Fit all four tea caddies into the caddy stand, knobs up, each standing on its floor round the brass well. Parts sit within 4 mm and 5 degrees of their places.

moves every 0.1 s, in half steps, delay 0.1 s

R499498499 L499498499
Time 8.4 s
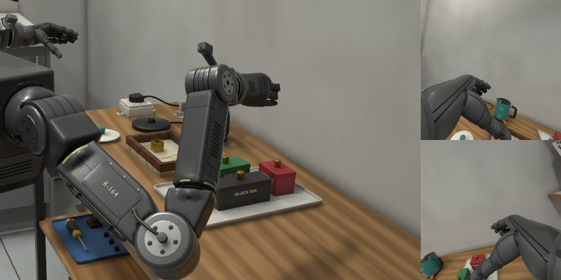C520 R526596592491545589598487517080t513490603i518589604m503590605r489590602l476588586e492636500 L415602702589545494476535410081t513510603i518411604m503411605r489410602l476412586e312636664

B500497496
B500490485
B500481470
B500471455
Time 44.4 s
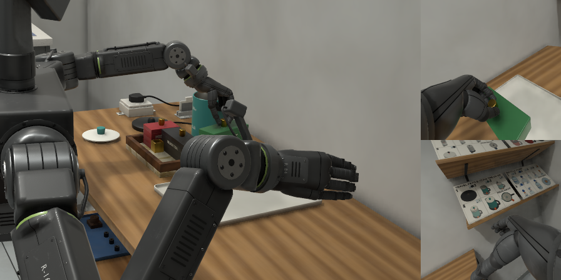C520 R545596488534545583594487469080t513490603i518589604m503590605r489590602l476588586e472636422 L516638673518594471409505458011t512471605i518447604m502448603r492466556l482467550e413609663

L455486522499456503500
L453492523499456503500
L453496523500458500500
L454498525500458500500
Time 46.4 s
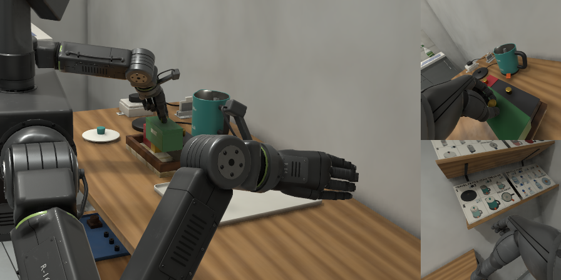C520 R545596488534545583594487469080t513490603i518589604m503590605r489590602l476588586e472636422 L479649697531595505512502401011t512471605i518447604m502448603r492466556l482467550e393600660

L497512499
hold
hold
hold
L500500504501498502500
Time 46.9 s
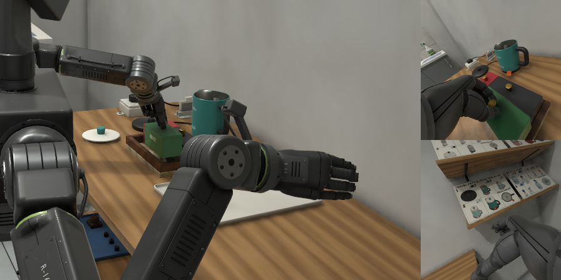C520 R545596488534545583594487469080t513490603i518589604m503590605r489590602l476588586e472636422 L479651697531595505512502401011t512471605i518447604m502448603r492466556l482467550e393601660

L502504510
L502508510501498502500
L501512508
L500514504
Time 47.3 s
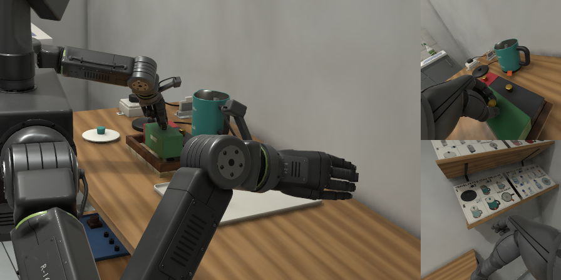C520 R545596488534545583594487469080t513490603i518589604m503590605r489590602l476588586e472636422 L480653699530595506513502401011t512471605i518447604m502448603r492466556l482467550e395602661

L499516503
L500518500
L499520498
L499520498
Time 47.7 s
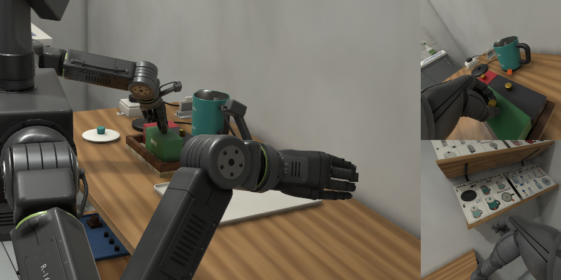C520 R545596488534545583594487469080t513490603i518589604m503590605r489590602l476588586e472636422 L480656699530595506513502401011t512471605i518447604m502448603r492466556l482467550e396603661

L497518497
L497512497
L497508497
hold
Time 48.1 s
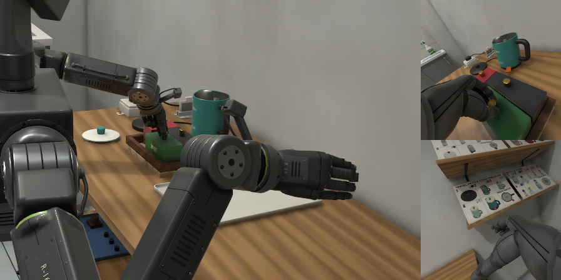C520 R545596488534545583594487469080t513490603i518589604m503590605r489590602l476588586e472636422 L480660699530595506513502401011t512471605i518447604m502448603r492466556l482467550e396603661

L499500498
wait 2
Lt500494498i500503499m500503498
Lt501500500i500501500m500501500
L497494499t500501500i500499500m500499500
L497492499t500502500i500498500m500498500
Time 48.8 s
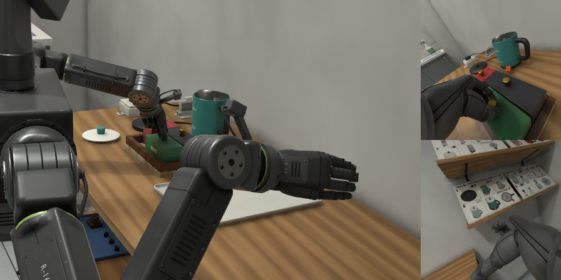C520 R545596488534545583594487469080t513490603i518589604m503590605r489590602l476588586e472636422 L480660699530595506513502401012t512472605i518447605m502448603r492466556l482467550e396603661

L499480498t500502500i500498500m500497500
L499466494500504500500t500502500i500497500m500497500
L504444479500512500500t500511500i500491501m500490502
L511430460502522499500i501492501m502491502
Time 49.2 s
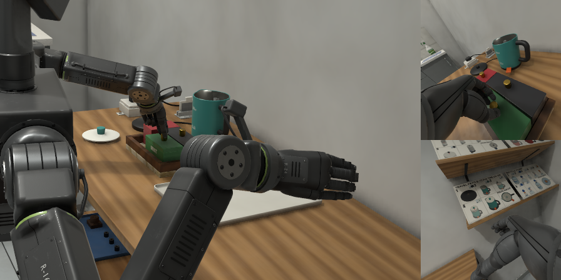C520 R545596488534545583594487469080t513490603i518589604m503590605r489590602l476588586e472636422 L480656699530595506512502401018t512474605i518444605m502444603r492466556l482467550e395602661

L519440435501532497500t501508499m502494501
L526466416501538497500i501500500m502499500
L530486406499540498500i501501500e494500501
L531496401499542498500m501501500e498506501
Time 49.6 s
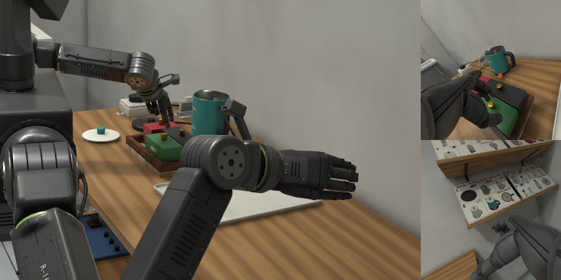C520 R545596488534545583594487469080t513490603i518589604m503590605r489590602l476588586e472636422 L484647686531595501492503400034t513484604i519437605m504437605r492466556l482467550e392600660

L531500401499542498500
L532502398499542498500
L531504397499542498500
L533510396499542498500
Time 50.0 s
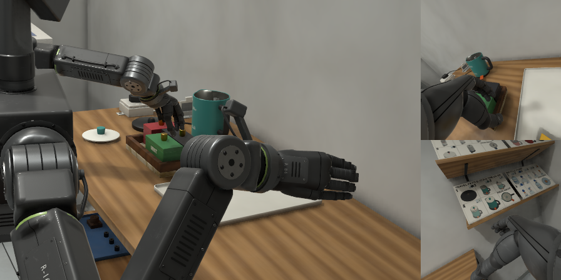C520 R545596488534545583594487469080t513490603i518589604m503590605r489590602l476588586e473636422 L490647668531595493467504406033t513484604i520438605m505438605r492466556l482467550e393601660

L533518396499540498500
L531526401499536498500
L525528419499528498500
L516524443499518498500
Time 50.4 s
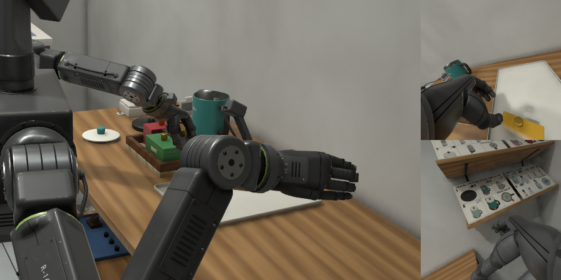C520 R545596488534545583594487469080t513490603i518589604m503590605r489590602l476588586e473636422 L496650650529595486445505416033t513484604i520438605m505438605r492466556l482467550e399605662

L509516470500510500500
hold
hold
L497498499
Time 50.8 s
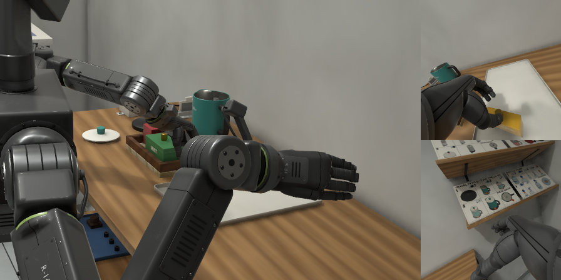C520 R545596488534545583594487469080t513490603i518589604m503590605r489590602l476588586e472636422 L498653644528595484440504420033t513484604i520438605m505438605r492466556l482467550e401607662

hold
L497500499t500498501i500503500m500502501
L498510501t500496501i500505500m500504501
L498522501t500496500m500504500
L498534501t500497499m500502499
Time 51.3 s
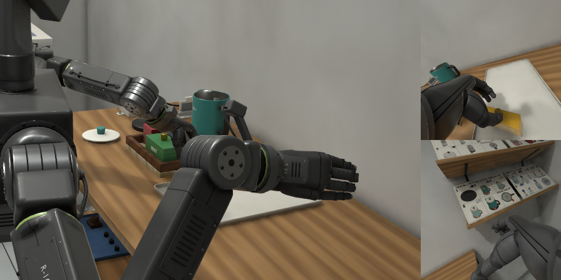C520 R545596488534545583594487469080t513490603i518589604m503590605r489590602l476588586e472636422 L498655644528595484440504420027t513481605i520442605m505441606r492466556l482467550e401607662

L497540499t500492498i500504499m500504499r500500498l501500499
L497538499t500498500i500501500m500501500r500500499l501500500
L497532499t500493499i500503499m500503499r500500499l500500499
L497520499t500502501i500498501m500499501r500500501l500500501
